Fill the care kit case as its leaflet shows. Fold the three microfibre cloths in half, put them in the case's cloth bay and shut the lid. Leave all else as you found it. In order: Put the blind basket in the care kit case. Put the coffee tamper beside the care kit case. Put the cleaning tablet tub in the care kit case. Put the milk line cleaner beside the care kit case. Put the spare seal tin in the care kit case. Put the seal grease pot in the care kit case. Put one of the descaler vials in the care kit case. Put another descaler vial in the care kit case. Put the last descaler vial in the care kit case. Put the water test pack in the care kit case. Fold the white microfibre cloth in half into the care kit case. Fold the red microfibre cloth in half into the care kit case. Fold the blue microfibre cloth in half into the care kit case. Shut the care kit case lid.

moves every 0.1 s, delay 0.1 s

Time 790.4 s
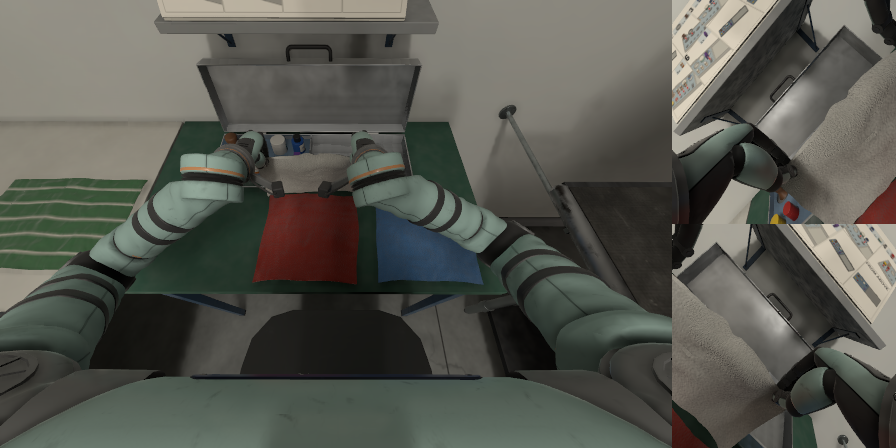C562 R516593339500592539501461592000t512537602i514548604m504548604e581595288 L465593339500592539499539408000t514463603i514453605m503454604e403595276 E500554

R523498503 L522499503
R526499503e528490495 L526498503
R529499504e531488494 L528498504
R530498504e531488492 L529498504
R529499505 L530499504
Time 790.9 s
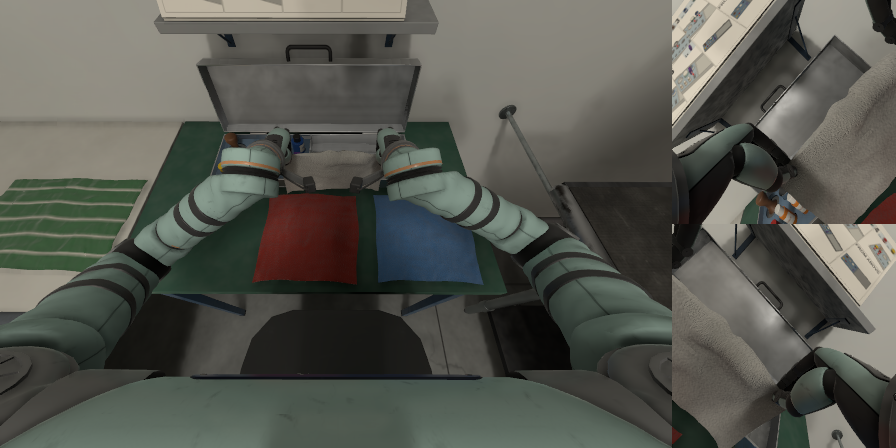C562 R530593341500592539501461592000t512537602i514548604m504548604e596590284 L479593342500592539499539408000t514463603i514453605m503454604e417598283 E500554

R529498505 L529499505e525497513
R528498506 L527498506e523495513
R524498510 L523498509e519493512
R519499514 L518498514
R512499520501500500500 L512498521501500500500
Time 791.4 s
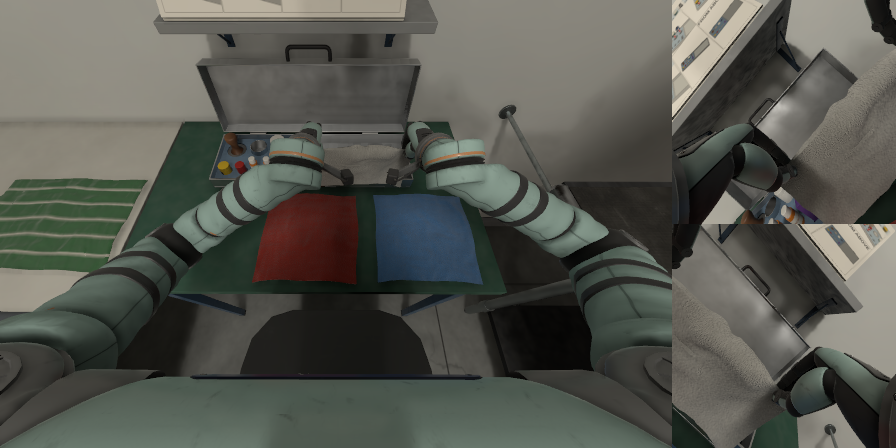C562 R543593346500592539501461592000t512537602i514548604m504548604e607585279 L492593346500592539499539408000t514463603i514453605m503454604e427597288 E500554

R507499525 L507499525
R505498528501500500500 L504499527501500499500
R503497528 L502498529502500499500e499482513
R503498528 L501498529e499481513
R502498528502500500500 L501498529e501483512
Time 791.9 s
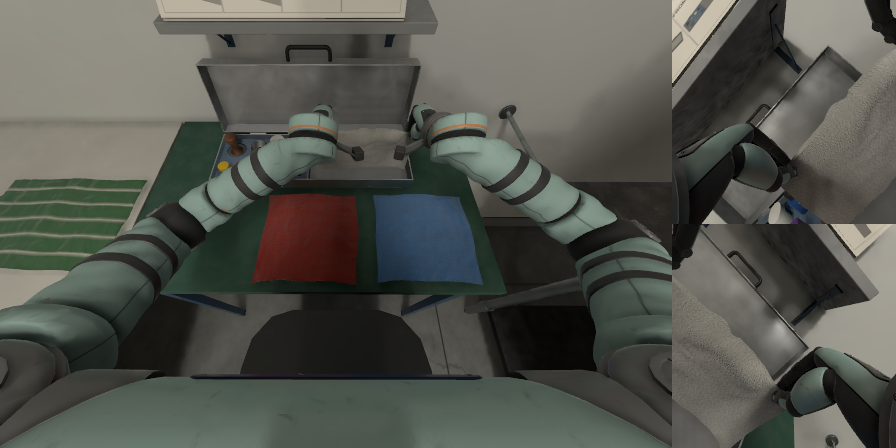C562 R547593362500592540501460592000t512537602i514548604m504548604e607580282 L497593362499591541500541409000t514463603i514453605m503454604e431587296 E500554

R500499528 L500499529
R499499528 L498499529
R499499528e488491514 L498499529
R499499528 L498499529
R499500527 L498499528
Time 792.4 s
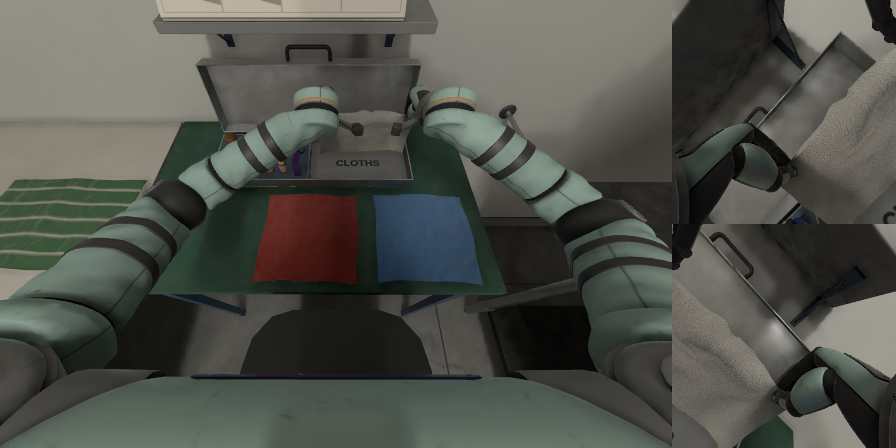C562 R548594379500591541501459591000t512537602i514548604m504548604e602576289 L497594379499591540500540409000t514463603i514453605m503454604e435579301 E500554

R499501526 L498501526
R498505520500500500500 L498505520
R498509514 L498508514
R499511508499500499500 L498510509499500500500
R500510505 L499510505
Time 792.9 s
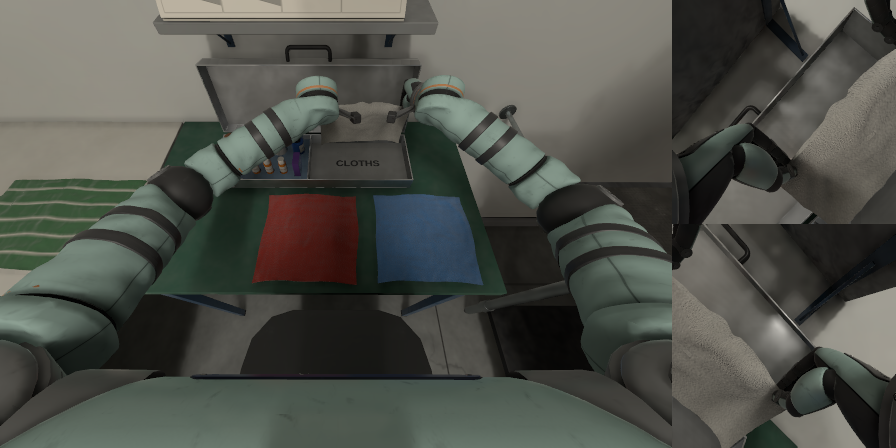C562 R548598389500592540501460592000t512537602i514548604m504548604e596576293 L497598389499592540499540408000t514463603i514453605m503454604e439576303 E500554

R499507503 L499507503
R499505501 L499505502
hold
hold
hold
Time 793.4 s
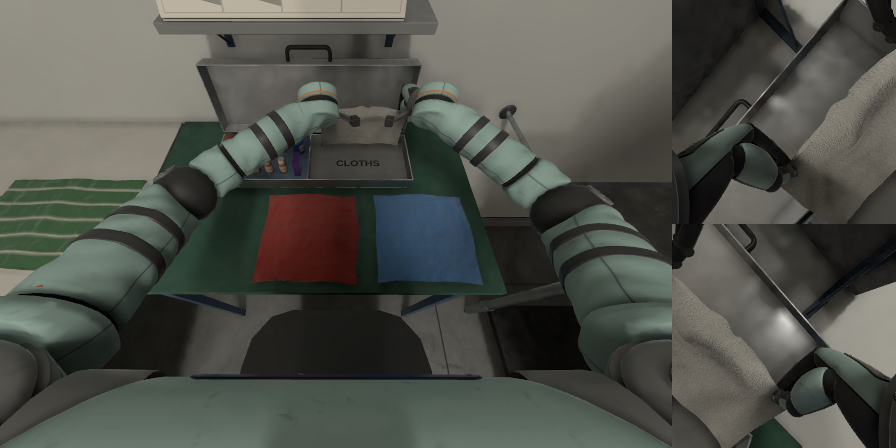C562 R547601390501592540500460592000t512537602i514548604m504548604e594577294 L497601391499592539499539408000t514463603i514453605m503454604e440576303 E500554

hold
hold
R499498499
hold
hold
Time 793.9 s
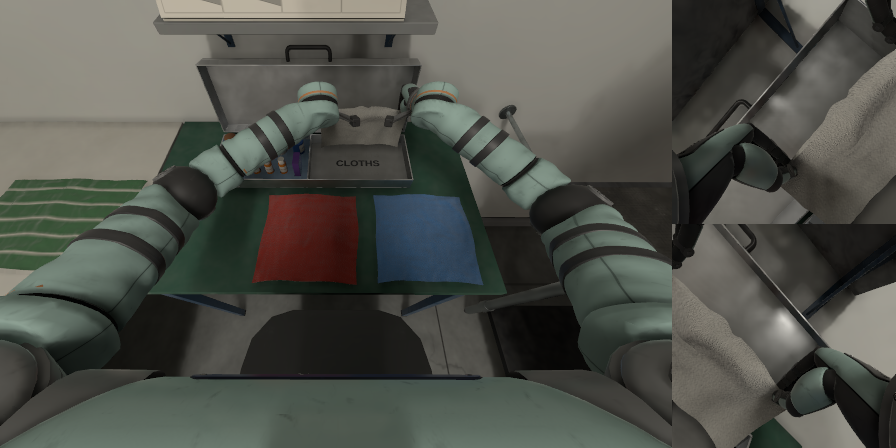C562 R547601391501592540501460592000t512537602i514548604m504548604e594577294 L497601391499592540499539408000t514463603i514453605m503454604e440576303 E500554

hold
hold
hold
hold
hold
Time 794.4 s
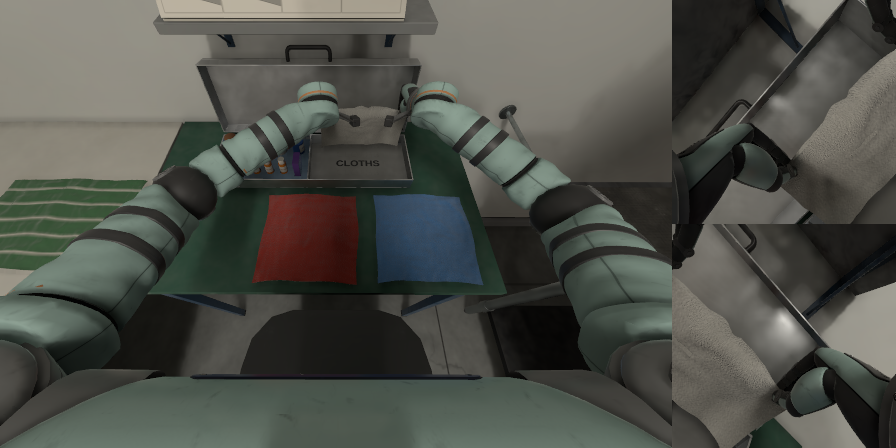C562 R547601391501592540501460592000t512537602i514548604m504548604e594577294 L497601391499592540499540408000t514463603i514453605m503454604e440576303 E500554

hold
R499500499499500501500 L498501499499500500500
R498503500 L497504500
R497506501498500500500 L497506501498500500500e500497502
R497509500497500499500 L496508500497500500500e500497502
R498508495497500500500 L497508495497500499500
R499506489497500500500 L499507489497500499500
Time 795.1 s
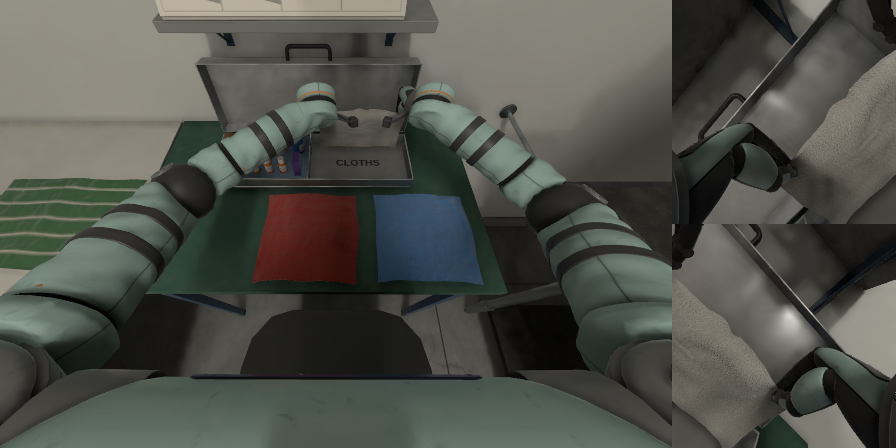C562 R546605391500593536501464593000t512537602i514548604m504548604e593577294 L496605391500593536499536407000t514463603i514453605m503454604e439576303 E500554

R500505485497500500500 L499505485497500500500
R500504485498500500500 L499504484
R500505485 L499505485498500500500
R500506486498500500500e505502495 L499506486
R500507487e504501496 L499508487499500500500
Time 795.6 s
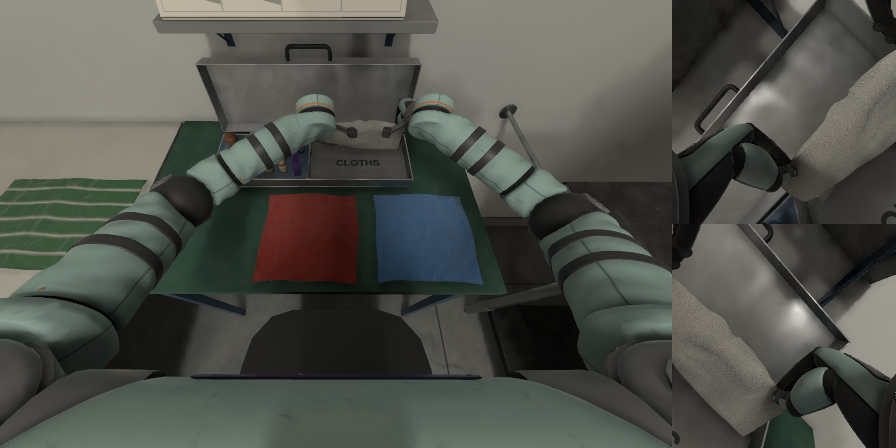C562 R546609383500595532501468595000t512537602i514548604m504548604e596580291 L496609384500595532500532405000t514463603i514453605m503454604e436581300 E500554

R499508488 L499509488499500500500
R499510488499500500500 L499510488
R500509488 L499509488499500500500
R500510488499500500500 L499509488
R499509488499500500500 L499509488499500500500
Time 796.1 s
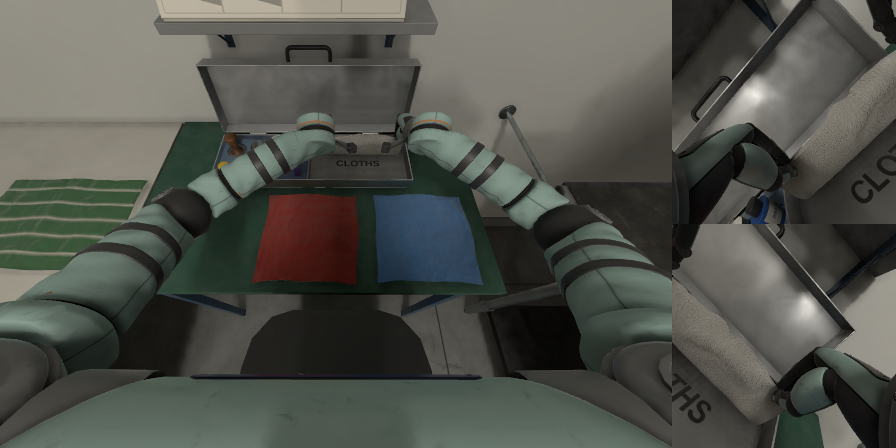C562 R546615377500595531501469595000t512537602i514548604m504548604e598584287 L496615378500595530500530405000t514463603i514453605m503454604e434586297 E500554

R499509488499500500500 L499510488498500500500
R500509489498500500500 L500510489
R500510489 L500510489498500500500
R499510489498500500500 L499509488
R499510488 L499510488498500500500
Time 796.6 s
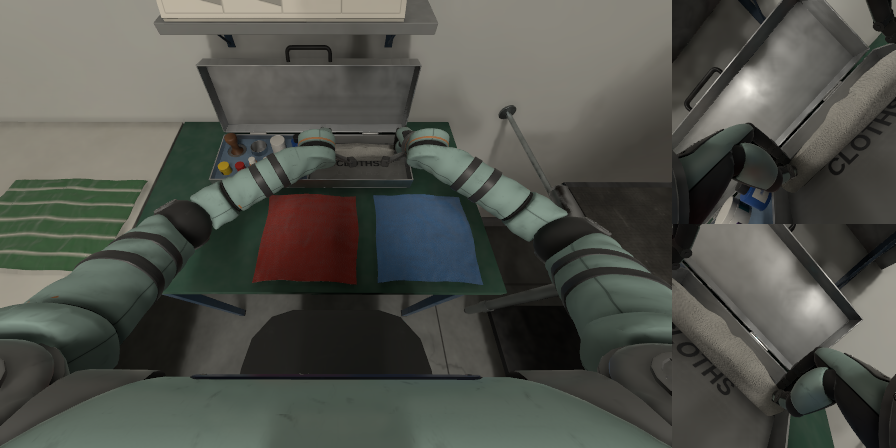C562 R546621372500596528501472596000t512537602i514548604m504548604e600587284 L496621372500596528500528404000t514463603i514453605m503454604e433590294 E500554

R500509488498500500500 L499510488498500500500e497503498
R500508488498500500500 L500508488498500500500e497503498
R500508488497500499500 L499508488497500500500
R500506489497500499500 L499506489497500500500
R499503490497500500500 L499503490497500500500
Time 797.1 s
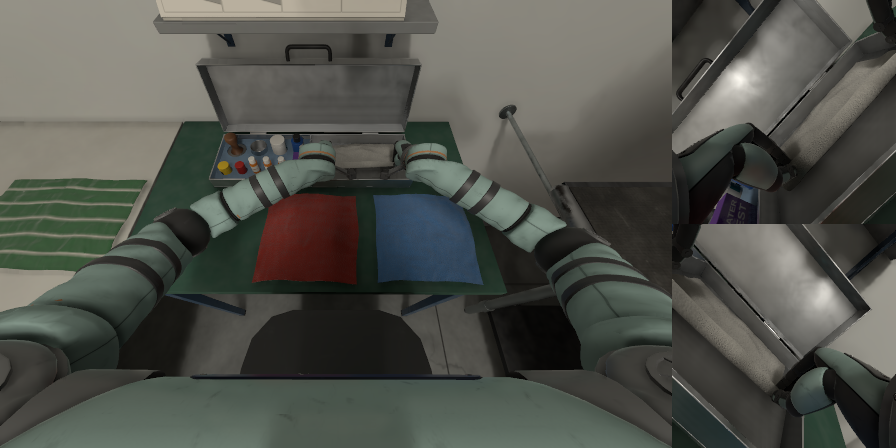C562 R546627365500597523501477597000t512537602i514548604m504548604e601590281 L496627365500597523500523403000t514463603i514453605m503454604e432593292 E500554

R499500492 L499500492497500500500
R500497494498500500500 L499497494
L500497496499500500500
hold
hold
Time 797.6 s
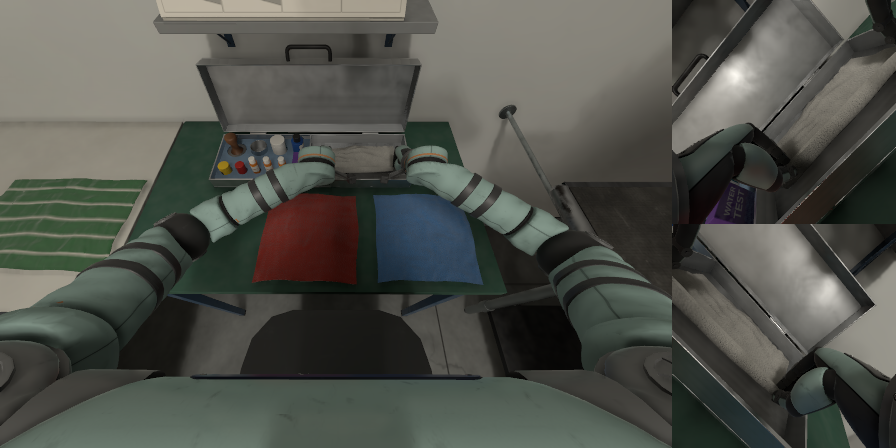C562 R546627362500598520501480598000t512537602i514548604m504548604e602590280 L496627362500598520499520402000t514463603i514453605m503454604e431594291 E500554

hold
R500499499499500500500t503518491i503485494m500494497 L499499500499500500500t502481491i503516493m501506497
R500499499498500500500t502507497i503491497m500498499 L499499500498500500500t500492497i503510497m500502499
Rt501492501i502502500m500504500 Lt499508501i502497500m500494500
Rt499488502i501506501m500506501 Lt498513501i501493500m500492500
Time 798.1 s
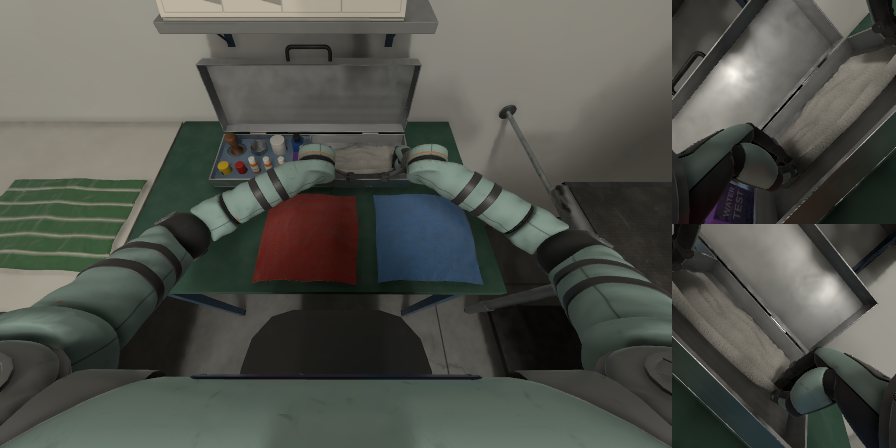C562 R546627362500598518501482598001t513535603i517548605m504549604e602589280 L496627363500598518500518402000t515464603i517452605m503452605e432593292 E500554

Rt499486502i501508501m500506501 Lt497514501i501492500m500492500
Rt499491502i501506501 Li501494501m500495501
Rt500497500i500502500m500501500 Lt499504501m500499501
Rt500499500i500501500m500501500 Lt500502500i500498500m500498500
Rt500499500i500502500m500502500
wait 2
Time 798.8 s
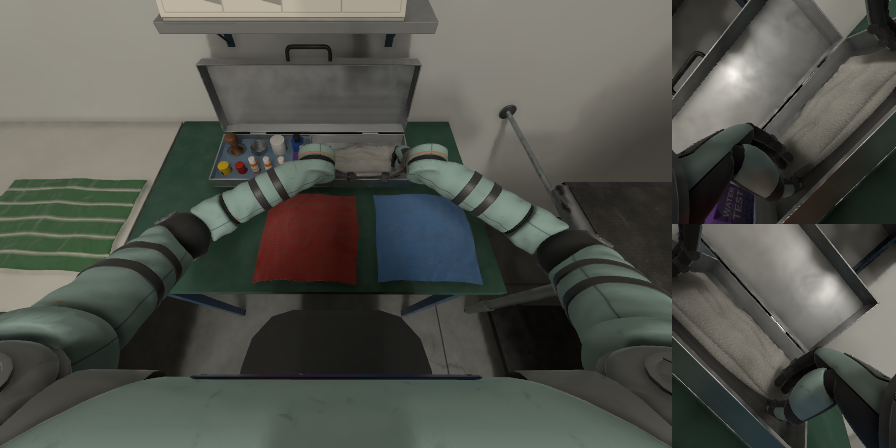C562 R546627362500598518501482598021t512523605i518557605m504557605e601589280 L496627363500598518499518402022t513478604i518443605m503443605e432593292 E500554

Rt500498500i500501500m500501500 Lt500501500i500499500m500499500
Ri500501500m500501500
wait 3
R499498499e500496503
R499496499 L499496499
R499494499 L499494498
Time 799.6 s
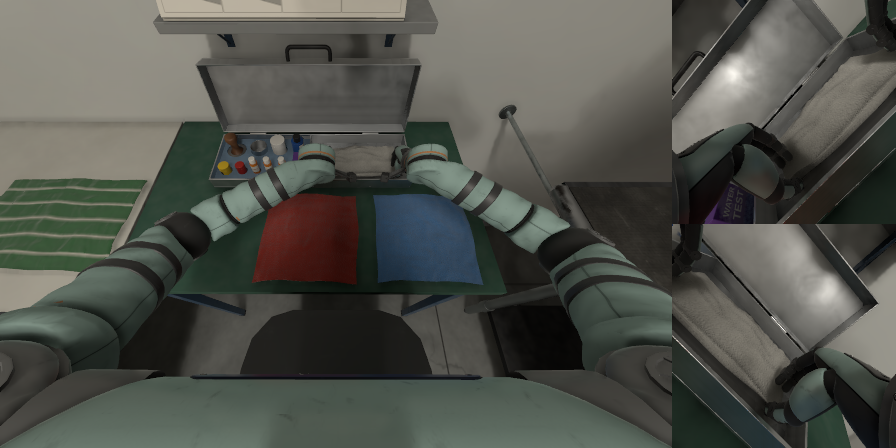C562 R546627362500598518501482598024t512521605i518558605m504558605e602588281 L496627363500598518499518402023t513479604i518443605m503442605e432593292 E500554

R499493498t500499500i500501500m500501500 L500493497t500501500i500499500m500499500
R500491497 L500492497
R500489496t500498500i500502500m500502500 L499490496t500503500i500497500m500497500
R499488495t501497500i500502500m500502500 L499488495
R499487494t501498500 L499487495t500504500i500497500m500497500
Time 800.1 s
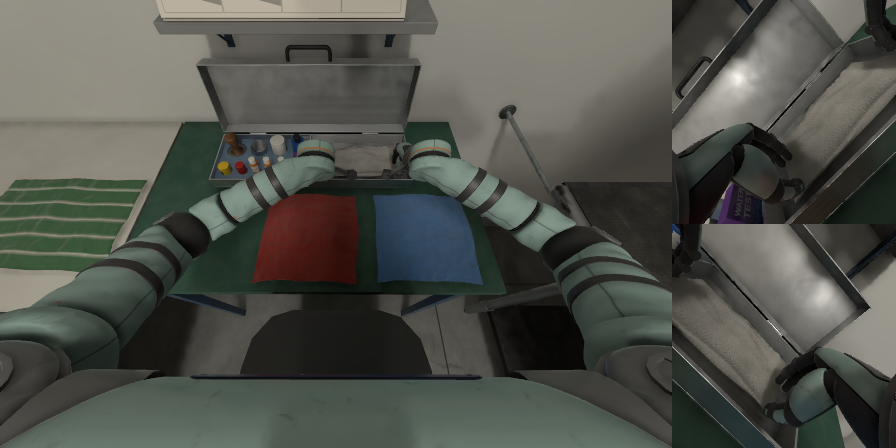C562 R546623361500598518501482598027t512519605i518559606m504559605e603587281 L495623361500598518499518402028t512481604i518440605m503440605e431593292 E500554

R500487494498500500500t500497500i500503500m500503500 L500487494499500500500i500497500m500498500
R500487494497500500500i500502500m500502500 L500487493497500500500t500503500i500497500m500497500
R499486493496500500500t500496500i500504500m500504500 L500486493496500500500t500503500i500497500m500497500
R499485493496500500500t500498500i500501500m500502500 L499486493496500500500e501495505
R500487494496500500500t500496500i500504500m500504500 L499487494496500500500t500503500i500497500m500497500
